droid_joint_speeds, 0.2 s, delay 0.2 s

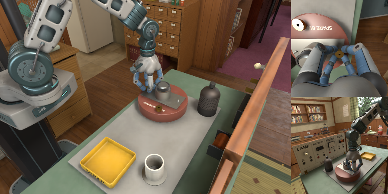R joints 2 -58 31 104 0 45 -72, 451 318 90, 0 0 -100, -61 79 0, 23, tips 0 -21 158, 21 0 158, 0 22 158, -22 0 158. Torso joints 590. Camera 767 -296 584, -37 69 -63, 89 46 -3

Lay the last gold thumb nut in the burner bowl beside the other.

[0.00, 0.00, 0.00, 0.00, 0.00, 0.00, 0.00, 0.96, 0.000, 0.029, -0.012, -0.043, 0.000, -0.018, 0.000, -0.045, -0.021, 0.044, 0.000, -0.019, 0.000]
